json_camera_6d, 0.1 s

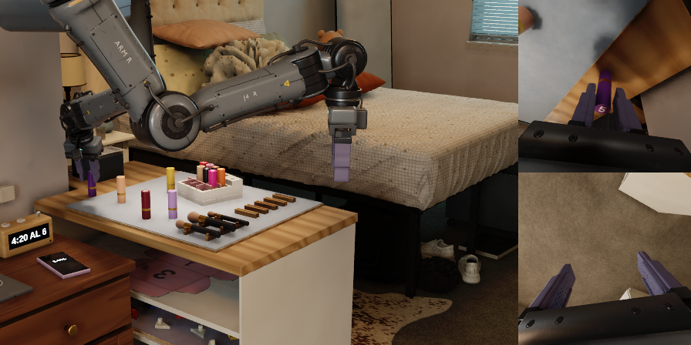R 153 -9 1475, 0 96 27, 5 -27 96, 94. L -479 10 2205, 5 82 58, -99 -4 14, 28. Base. Camera 1460, 0 -96 -27
{"right": {"position": [0.153, -0.009, 1.475], "rotation": [-0.999, -0.019, 0.051, 0.055, -0.265, 0.963], "gripper": 0.094}, "left": {"position": [-0.479, 0.010, 2.205], "rotation": [-0.141, 0.575, -0.806, -0.989, -0.043, 0.143], "gripper": 0.028}, "base": [0.000, 0.000, 0.000]}

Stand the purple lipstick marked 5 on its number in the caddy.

{"right": {"position": [0.154, -0.009, 1.475], "rotation": [-0.999, -0.019, 0.051, 0.054, -0.265, 0.963], "gripper": 0.094}, "left": {"position": [-0.479, 0.010, 2.205], "rotation": [-0.141, 0.575, -0.806, -0.989, -0.044, 0.142], "gripper": 0.014}, "base": [0.000, 0.000, 0.000]}
